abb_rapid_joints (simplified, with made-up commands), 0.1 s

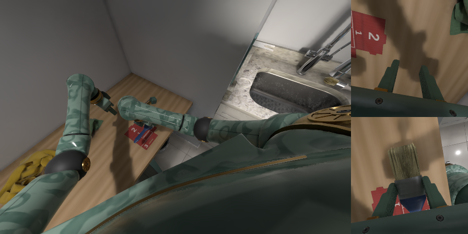R joints 36 -1 -52 84 64 -144 -17, 434 -40 102, 17 -26 -95, -84 -55 -1, 47. L joints 46 -3 -14 62 53 -121 -1, 569 130 130, 9 -10 -99, 84 55 2, 38. Torso joints 442. Base. Head -25 58. Camera 97 -29 644, 48 -22 -85, -42 -91 0
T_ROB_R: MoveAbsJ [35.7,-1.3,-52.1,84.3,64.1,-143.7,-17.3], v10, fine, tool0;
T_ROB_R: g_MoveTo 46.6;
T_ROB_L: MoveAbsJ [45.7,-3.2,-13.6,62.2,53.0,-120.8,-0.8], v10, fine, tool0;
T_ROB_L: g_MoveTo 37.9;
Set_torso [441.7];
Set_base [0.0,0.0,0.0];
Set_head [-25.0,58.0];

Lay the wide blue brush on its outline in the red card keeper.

T_ROB_R: MoveAbsJ [35.9,-3.1,-53.6,82.2,62.6,-142.1,-16.8], v100, fine, tool0;
T_ROB_R: g_MoveTo 36.7;
T_ROB_L: MoveAbsJ [45.4,-3.0,-14.6,60.7,52.0,-117.9,-2.0], v60, fine, tool0;
Set_base [0.0,-0.1,0.1];
